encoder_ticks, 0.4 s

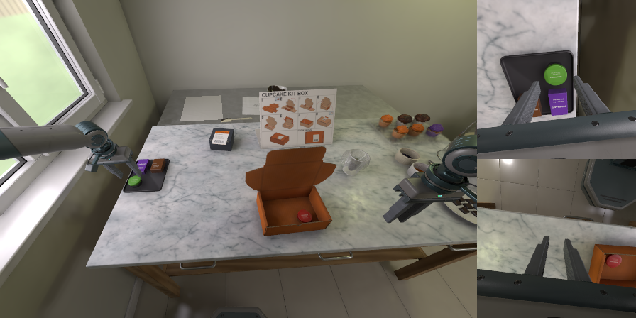R joints 115 86 -123 127 86 -82 38, 406 -475 1063, -1 0 -100, -5 100 0, 30. L joints 98 60 -123 91 85 -54 42, 646 481 974, 21 3 -98, -13 99 0, 68. Torso joints 848. Base. Camera 136 0 1576, 71 1 -70, 1 -100 0
3353,3027,646,3489,3028,1111,2476,30,3158,2726,648,3085,3012,1433,2523,68,848,0,0,2048

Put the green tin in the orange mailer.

3356,3028,648,3490,3031,1106,2475,30,3112,2704,631,3055,2998,1489,2533,68,846,0,0,2048
